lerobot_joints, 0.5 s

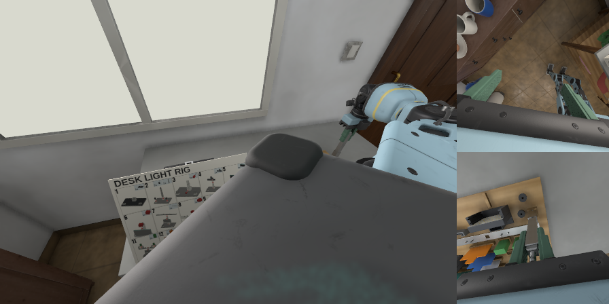R joints 110 108 -108 48 -87 81 -24, 63 -857 977, 0 -1 -100, -58 -81 1, 18. L joints 7 116 12 105 117 -91 18, 347 478 1215, 0 0 -100, 0 -100 0, 110. Torso joints 510. Base. Head -49 43. Camera 77 -62 1441, 48 -55 -68, -75 -66 0
{"right_j1.pos": 109.7, "right_j2.pos": 108.4, "right_j3.pos": -108.5, "right_j4.pos": 48.2, "right_j5.pos": -87.0, "right_j6.pos": 81.0, "right_j7.pos": -24.2, "right_grip.pos": 16, "left_j1.pos": 6.6, "left_j2.pos": 115.9, "left_j3.pos": 11.8, "left_j4.pos": 104.6, "left_j5.pos": 117.1, "left_j6.pos": -91.3, "left_j7.pos": 18.3, "left_grip.pos": 100, "t1.pos": 510.5, "forward.pos": 0.0, "left.pos": 0.0, "turn_left.pos": 0.0, "pan.pos": -48.7, "tilt.pos": 43.1}

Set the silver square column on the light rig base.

{"right_j1.pos": 104.0, "right_j2.pos": 109.9, "right_j3.pos": -95.7, "right_j4.pos": 52.7, "right_j5.pos": -90.8, "right_j6.pos": 87.5, "right_j7.pos": -21.5, "right_grip.pos": 0, "left_j1.pos": 6.6, "left_j2.pos": 115.8, "left_j3.pos": 11.7, "left_j4.pos": 104.5, "left_j5.pos": 117.0, "left_j6.pos": -91.4, "left_j7.pos": 18.2, "left_grip.pos": 100, "t1.pos": 510.5, "forward.pos": 0.0, "left.pos": 0.0, "turn_left.pos": 0.0, "pan.pos": -48.7, "tilt.pos": 43.0}
